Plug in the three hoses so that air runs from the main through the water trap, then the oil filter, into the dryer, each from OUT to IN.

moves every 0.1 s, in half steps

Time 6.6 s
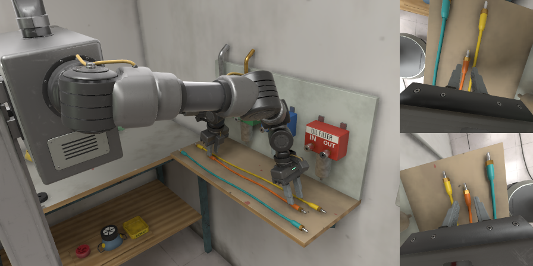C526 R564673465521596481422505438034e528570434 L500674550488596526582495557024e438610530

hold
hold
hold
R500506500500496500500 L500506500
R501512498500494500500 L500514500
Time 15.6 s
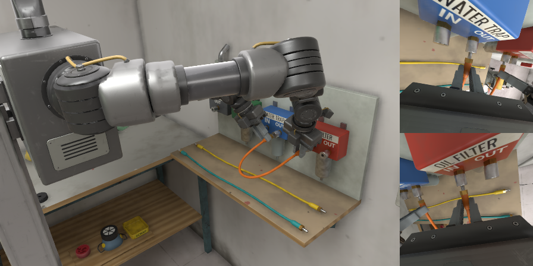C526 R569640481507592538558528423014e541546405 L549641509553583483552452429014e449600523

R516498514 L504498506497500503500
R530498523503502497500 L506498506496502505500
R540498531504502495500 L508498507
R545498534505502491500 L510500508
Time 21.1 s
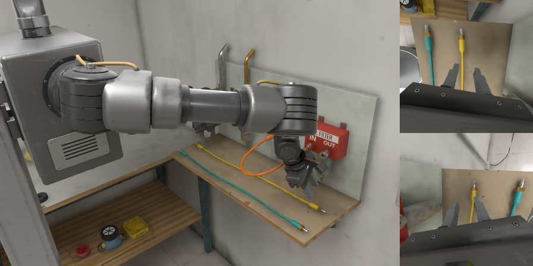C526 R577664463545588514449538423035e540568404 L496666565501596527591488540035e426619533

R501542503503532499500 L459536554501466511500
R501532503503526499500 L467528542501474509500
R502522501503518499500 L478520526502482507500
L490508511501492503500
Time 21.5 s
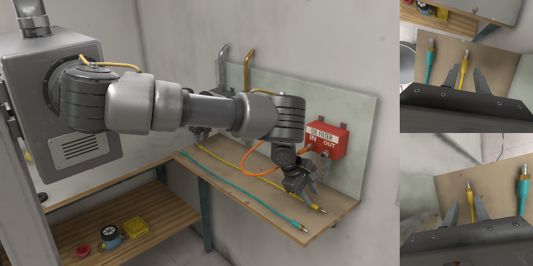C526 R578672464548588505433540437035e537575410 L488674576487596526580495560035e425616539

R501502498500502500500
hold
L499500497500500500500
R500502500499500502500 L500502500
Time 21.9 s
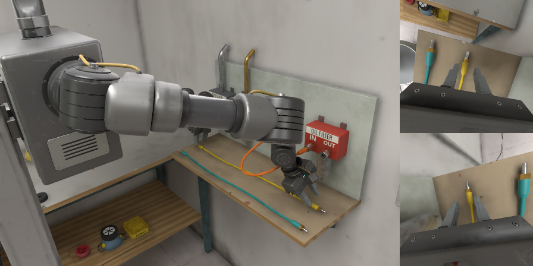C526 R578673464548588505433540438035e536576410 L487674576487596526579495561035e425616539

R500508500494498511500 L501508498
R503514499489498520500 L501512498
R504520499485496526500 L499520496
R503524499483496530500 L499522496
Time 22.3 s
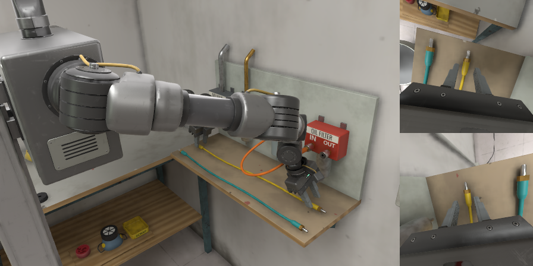C526 R579675464537593500430528435035e534577416 L487676576486596526579495561035e425616539

R500524500486496529500 L499520497498500499500
R500520500487498525500 L498516499
R500514500e446528583 L500512500
R499510502496500505500e462518548 L501510498
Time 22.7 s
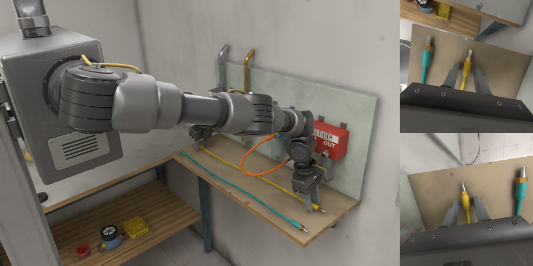C526 R578680464520598492428509431035e524582434 L487680575487596525579495561036e425616540

Re486508516
hold
L500506500
R503504499500500500465 L500506500500500500465
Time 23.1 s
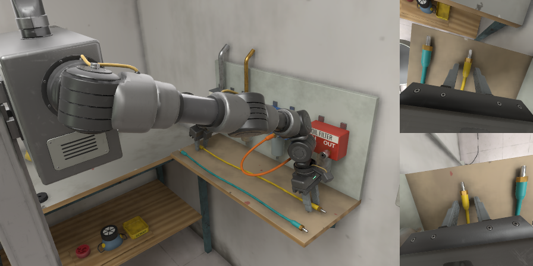C526 R578680464520598492428509431035e522583436 L487680575487596525579495561035e425615540

hold
hold
hold
hold
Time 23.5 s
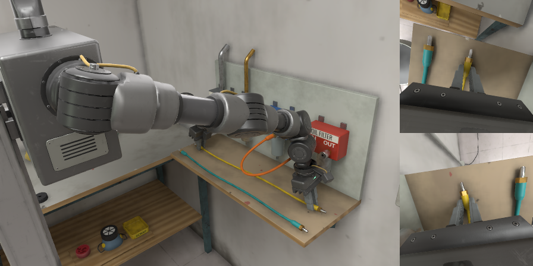C526 R578680463520598492428509431014e522583436 L487680575486596525579495561014e425616540

hold
hold
R489498490500496500500 L500498500500504500500
R475486481500492500500 L499486496500510500500
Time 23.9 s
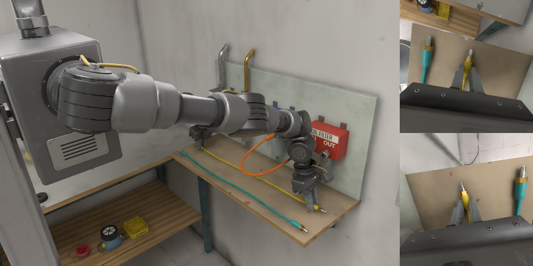C526 R578680463520598491428509431014e524582433 L487680575487596525580495560014e425616540

R462460474500482500500 L499460491500518500500
R458436473499474502500e557448401 L498438482500526500500
R465424480499468502500 L499428478500534500500
R476432490499466502500 L500436475501536503500
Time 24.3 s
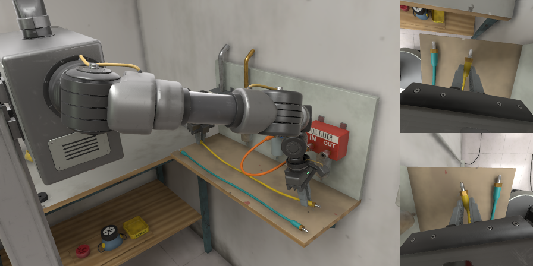C526 R570670458521598495441508420014e537572413 L487670572492596527589495545014e423620535

R486448497497464501500 L505450474501538503500
R492464499497464501500 L510466470499538502500
R495472496497466501500 L513472467499538502500
R493472496497464501500 L515472463499538502500
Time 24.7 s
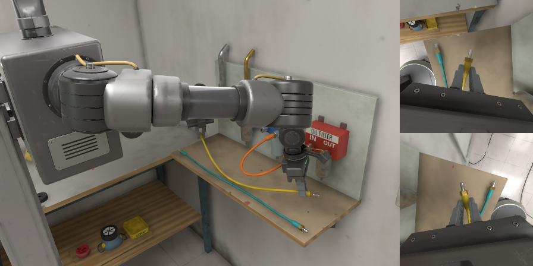C526 R568661458521598498462506408014e540565407 L489661566498596528598496520014e425622527

R492470497497464501500 L513472462501538503500
R491472497497464501500 L514472465501538503500
R494470500497466501500 L518472466499540502500e512502466
R497472503497466501500 L522472467499538502500e508502471
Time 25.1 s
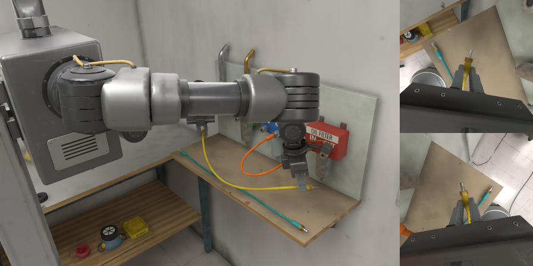C526 R567656457521598502484505401014e541560403 L492656560504596529600497495014e428623519

R501472504498464499500 L524474468500538500500e508502475
R501474504498464499500 L527474469500538500500e512498477
R502472507498464499500 L529472470500538500500e515496482
R501472509498464499500 L531470470502538501500e516492484
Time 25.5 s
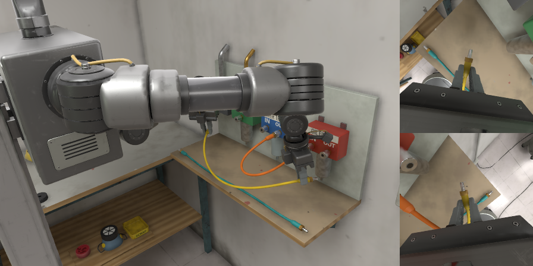C526 R567650458520598506513503401014e542555401 L498650552512596526594498465014e430623514

R504474508498466499500 L531472472502538501500e515492486
R504474508498466499500 L531474472499538502500e515490486
R503472510498464499500 L531474472499540502500e517490487
R505472510498464499500 L532472473502540501500e519488487
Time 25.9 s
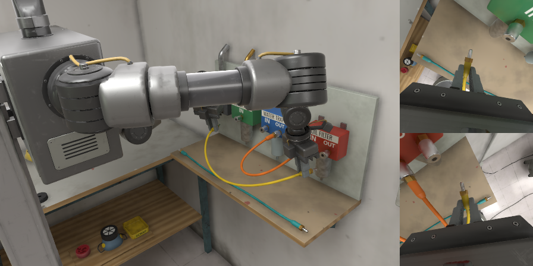C526 R568644460518598509537502407014e542551400 L504644547517596522581499441014e434621511

R512476515498466499500 L537474479503538499500e521486494
R521478520498468499500 L537478489500536500500e520482505
R526486524498474499500 L534488501500528500500e516482514
R524492523498482499500 L527494509500520500500e511484517
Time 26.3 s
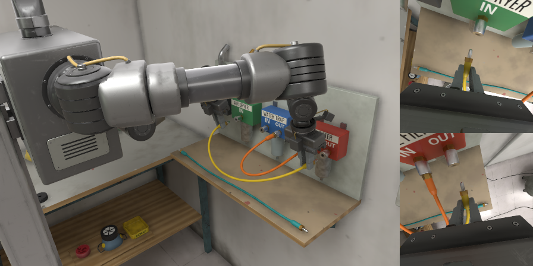C526 R571640464516598512557500418014e542547403 L511640544522596518564500423014e438617511

R516498514500490500500 L516498510e506492513
hold
hold
hold
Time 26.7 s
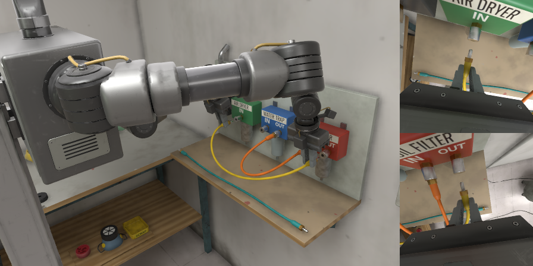C526 R573640465516598512561500420014e541547405 L513640545523596517560500420014e439616513

hold
hold
L499502502
L497502501
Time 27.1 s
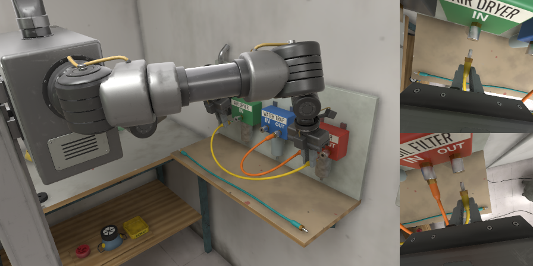C526 R573640465516598512560500420014e541547405 L513640545523596517561500420014e438616513

hold
L498498499500502500500
hold
L500500500
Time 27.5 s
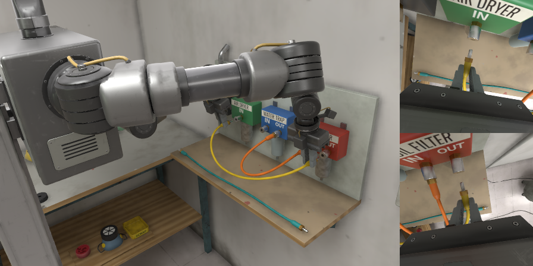C526 R573640465516598512560500420014e541547405 L513640545523596517560500420014e438617513

R503498503 L503500503
R510498508 L509500510
R516498514 L516498514
R520498517 L522498516
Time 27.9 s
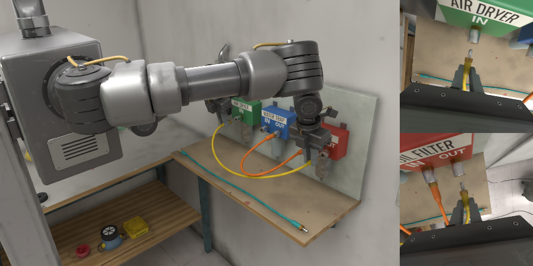C526 R575640467516598512560500420014e541548407 L515640547523596517560500420014e439615515

R520498517 L522498516
R518500515 L518500517
R514500509501500498500 L513500511
R508498507
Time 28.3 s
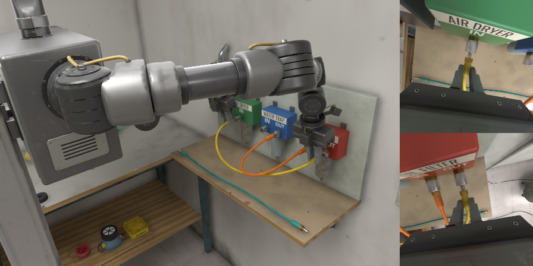C526 R578640469515598512560500420014e540549412 L518640549523596517560500420014e441612520

L507500504
L507500504501500498500
hold
R515498511
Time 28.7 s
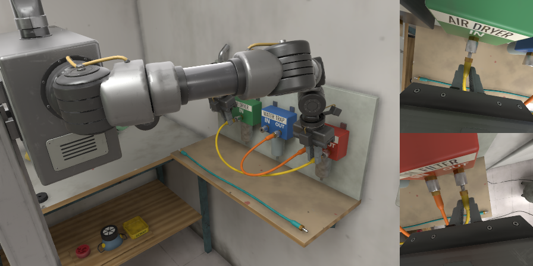C526 R578640469515598512560500420014e540549412 L518640549522596517560500420014e441612520

R527498520503500497500
R538498530504500495500
R543498534505500491500
R547498535 L514500509
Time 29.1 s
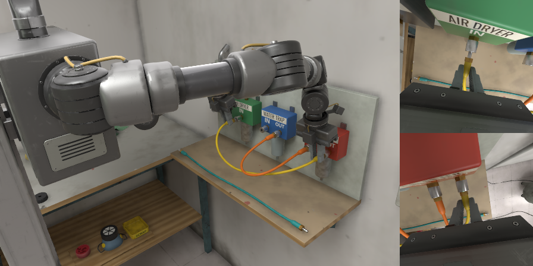C526 R581640471515598511561500420014e538550417 L518640549523596517560500420014e441611520

L526500517501500496500
R530498523 L537500527504500495500
R516498514506500494500 L543500534
R508498507 L538500530504500493500
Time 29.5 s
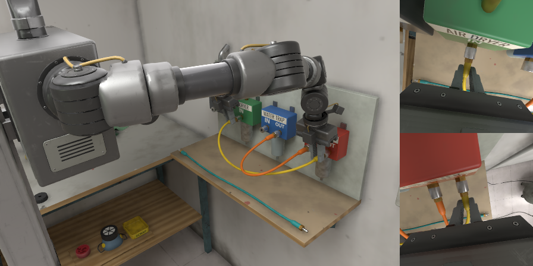C526 R581640471516598512560500420014e538550418 L521640551521596517560501420015e443608524

R508498509503500497500 L531500525
R504498506 L520500515503500492500
R497498501500500500500 L500500500500500494500
R493498496 L492500493501500496500
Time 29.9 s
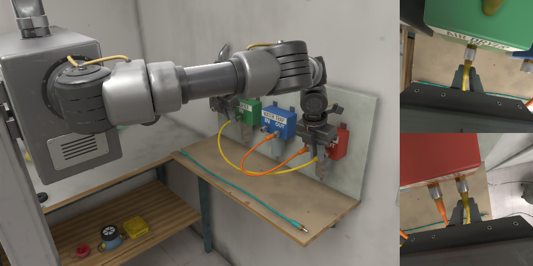C526 R581640471517598512560499420014e539549415 L521640552523596517560499420014e442609523

L492500491
R495498496 L492500491
L492500493
hold
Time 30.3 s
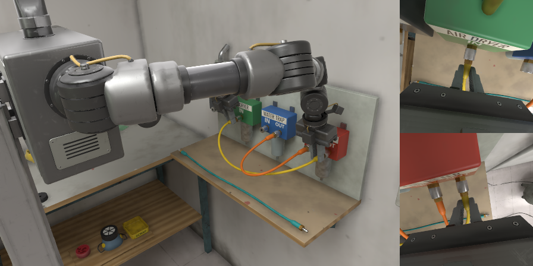C526 R581640471517598512560500420014e540549413 L521640552524595518560500420014e441610522

R495498496499500502518 L492500493497500501518
hold
hold
hold
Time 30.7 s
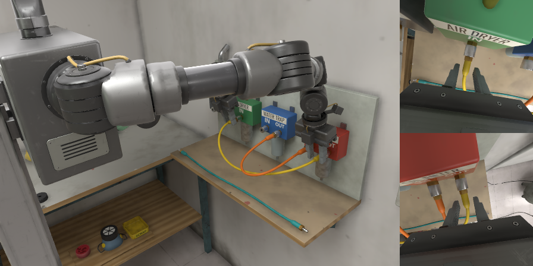C526 R580639470516598512560500420032e539549413 L520640550524596517560499420032e441611521

hold
R501502503
R498492499 L496492501
R494476494500502500500 L489476496500498500500
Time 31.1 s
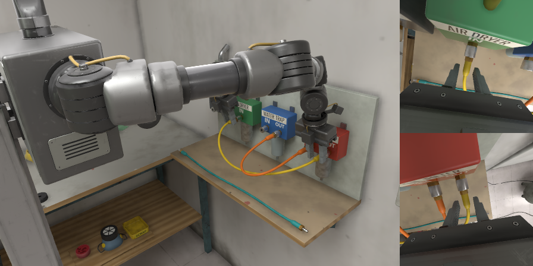C526 R580639471516598512560500420032e540549413 L520639551523596517561499420032e442611521

R493464483501508498503 L478464497500492500503
R493466472501518498500 L464462500500482500500
R495480460501528498500 L453476509500474500500
R497502459501536498500e506496468 L446496516500466500500
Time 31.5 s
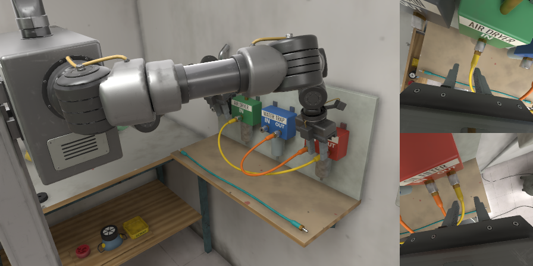C526 R579633464519598510548500412035e541545407 L512633551521596520571499429035e441613516

R500518458501538498500 L444512521500462500500
R498526461501540498500 L445516526501460498500
R493530466501540498500 L445518524500460500500
R488532468501540496500 L444518521500460500500e459534516
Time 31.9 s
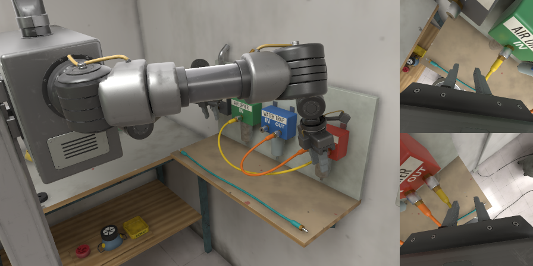C526 R578639457523597505521500402035e542547401 L501636556516596525588498452035e434619516

R484536473501538496500 L447522518500462500500e451534521
R479540480501538498500 L450528517501462498500e450532523
R479540487501540498500 L457534515501462498500e456524519
R477544488501540498500 L459542514500462500500e459522516
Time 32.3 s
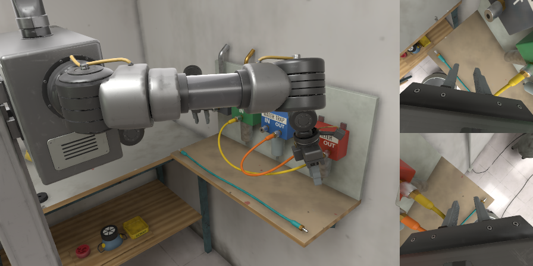C526 R574647453525597499493501400035e542553401 L491642559509595529597497478035e425625520

R477542488501538498500 L463546511498462499500
R477542488501538498500 L464550507498460499500
R477540486501540496500 L466550506500460500500
R477542486501540496500 L466550506500460500500
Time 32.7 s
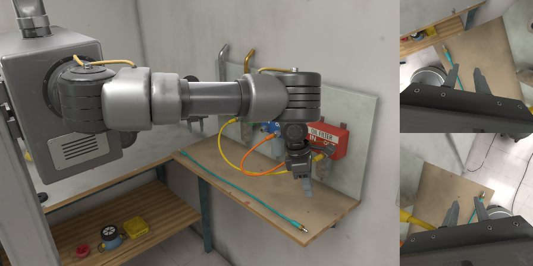C526 R569655450526596492465502406035e541560402 L484653561501595530600497506035e417629523

R477542488501538498500 L466548507499462497500
R477542488501540498500 L464550507499462497500
R477540488501540498500 L466550506501462498500
R475542487501540498500 L466552506500460500500
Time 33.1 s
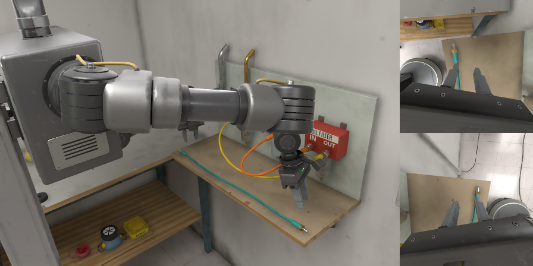C526 R565664447524596486441503420035e540567405 L477663562494596529594496533035e410631525

R475544485501538498500 L466550506500462500500
R475542485501538496500 L466550506498462499500
R479536488501534496500 L472544503499468497500
R482528492501526498500 L478532503501474498500
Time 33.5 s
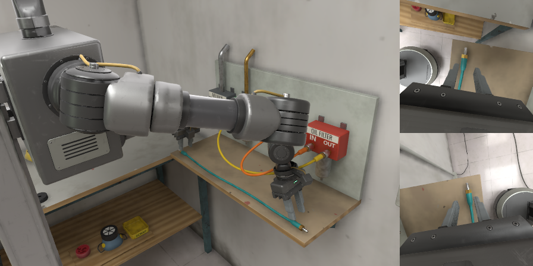C526 R560672445522596481422505437035e537575407 L471673563488596526583495555035e405633526

R491518495500514500500 L487518502500486500500
R497508497500506500500 L493508502500494500500
L498502499
R500498500
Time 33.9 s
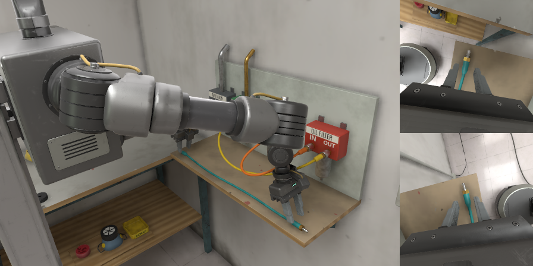C526 R559674444521596480420505441035e537577407 L469674564487596526580495559035e404633527

hold
hold
hold
L501498498
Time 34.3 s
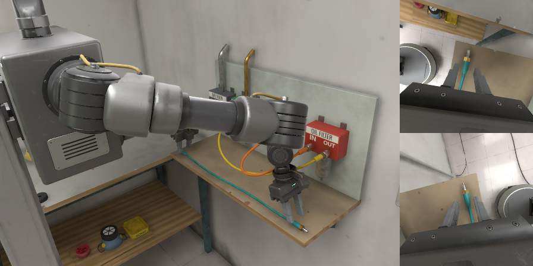C526 R559674444521596480420505441035e537576407 L469674564487596526580495559035e404633527

hold
hold
hold
R500508500500496500500e500498506 L500508500
R500518500500494500500 L498518499
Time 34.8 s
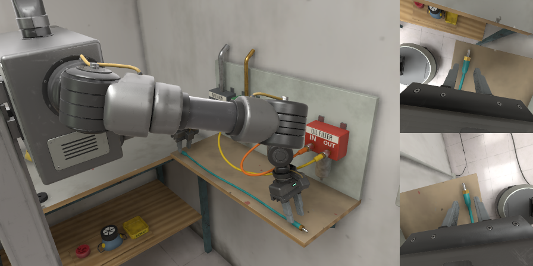C526 R559674444521596480420505440035e537576408 L470674563487596526580495559035e404633527

R500524500500492500500 L498526499
R501528498500492500500 L498526499
R501524498 L500522500
R499516497 L500516500
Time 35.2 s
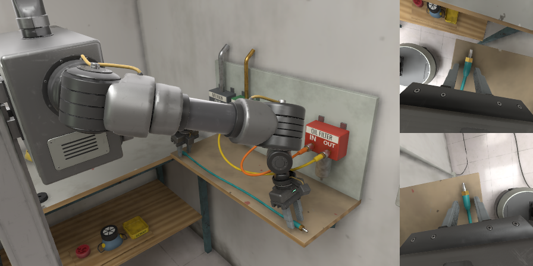C526 R559680444522596481423505436035e536579408 L469680563487596526580495559035e403633527

R500506500
R500502500
hold
R500502500500500500465 L500504500500500500465
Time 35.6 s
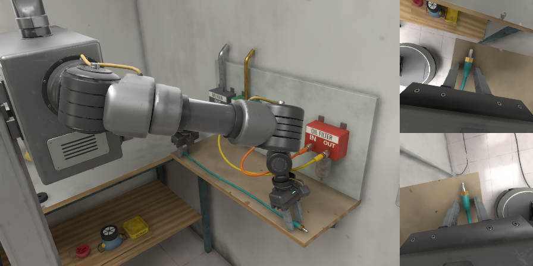C526 R559680444522596481423505436035e535579408 L469680563487596526580495559035e403633527

hold
hold
hold
hold
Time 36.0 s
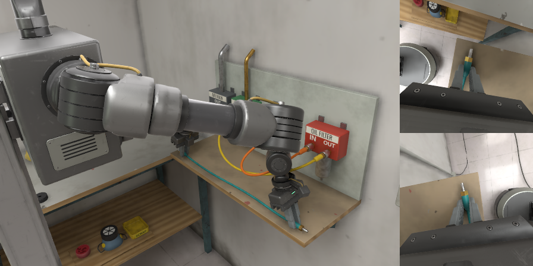C526 R559680444522596481423505436014e535579408 L469680563487596526580495559014e403633527

hold
hold
hold
R499488502500494500500 L500490500501506496500
R497470501500488500500 L499472497504512493500
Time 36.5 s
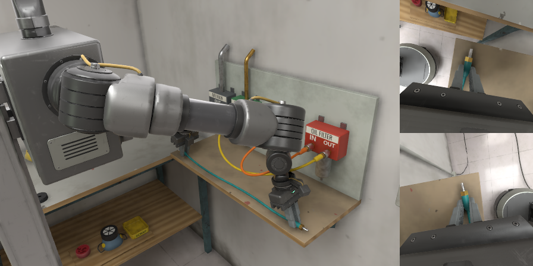C526 R559679444523596482425505434014e536579408 L469679563489596526582494557014e402634527

R494448500500480500500 L498450493508520488500
R486432497500472500500 L498432489510528484500
R486426497501468498500e520444467 L497428484510532482500
R488430498503466499500e519432475 L502430482508534482500
